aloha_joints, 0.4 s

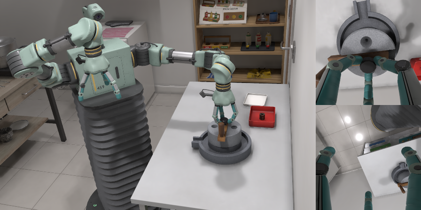R joints 125 26 -88 91 -107 134 111, 439 -108 394, 0 0 -100, 0 100 0, 142, tips 0 -82 147, 71 41 147, -71 41 147. L joints 83 49 -68 83 -146 133 145, 548 357 155, 0 0 -100, -95 31 0, 27, tips 0 21 146, 19 -11 146, -19 -11 146. Torso joints 371. Base. Camera 1614 -349 953, -82 32 -48, 42 90 -11
[1.446, 0.859, -1.194, 1.453, -2.545, 2.323, 2.530, 0.19, 0.000, 0.021, 0.146, 0.019, -0.011, 0.146, -0.019, -0.011, 0.146, 2.176, 0.450, -1.530, 1.585, -1.875, 2.342, 1.930, 1.00, 0.000, -0.082, 0.147, 0.071, 0.041, 0.147, -0.071, 0.041, 0.147, 0.371, 0.000, 0.000, 0.000]

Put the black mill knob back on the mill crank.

[1.538, 0.881, -1.353, 1.460, -2.385, 2.187, 1.747, 0.09, 0.000, 0.008, 0.140, 0.004, -0.002, 0.138, -0.004, -0.001, 0.139, 2.176, 0.450, -1.530, 1.585, -1.875, 2.342, 1.931, 1.00, 0.000, -0.082, 0.147, 0.071, 0.041, 0.147, -0.071, 0.041, 0.147, 0.371, 0.000, 0.000, 0.000]
